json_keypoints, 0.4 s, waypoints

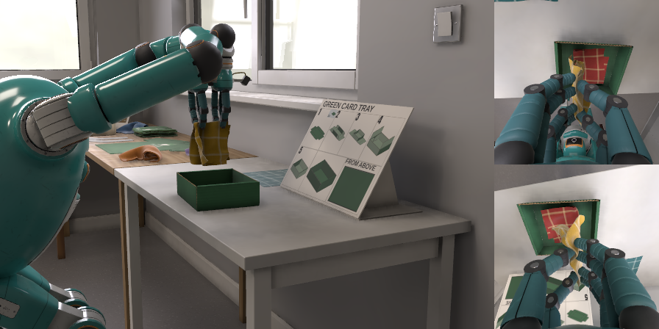R 485 5 211, 8 0 -100, 2 100 0, 0, tips 0 -10 146, 12 4 146, -12 5 147. L 546 5 212, -2 0 -100, -2 -100 0, 0, tips 0 9 146, 12 -10 147, -12 -7 147. Base. Camera 19 -1516 365, 36 92 -17, 93 -37 -1
{"right": {"points": [475.1, 5.2, 330.7, 484.7, -4.8, 211.1, 485.1, 15.2, 211.1], "thumb": [0.0, -9.5, 145.5], "index": [11.5, 4.3, 146.0], "middle": [-11.5, 4.8, 146.7]}, "left": {"points": [548.0, 5.2, 331.7, 545.4, -5.0, 211.8, 545.8, 15.0, 211.7], "thumb": [0.0, 8.5, 145.9], "index": [11.5, -9.6, 146.8], "middle": [-11.5, -6.8, 146.8]}, "base": [0.0, 0.0, 0.000]}

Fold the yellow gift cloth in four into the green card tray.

{"right": {"points": [475.5, 6.1, 330.5, 485.1, -4.0, 210.9, 485.5, 16.0, 210.9], "thumb": [0.0, 2.5, 140.0], "index": [11.5, -3.6, 142.5], "middle": [-11.5, -5.3, 142.2]}, "left": {"points": [548.6, 6.2, 331.4, 545.9, -4.2, 211.5, 546.3, 15.8, 211.4], "thumb": [0.0, -4.9, 139.2], "index": [11.5, 0.1, 142.7], "middle": [-11.5, 3.0, 142.0]}, "base": [-0.1, -37.0, 0.000]}
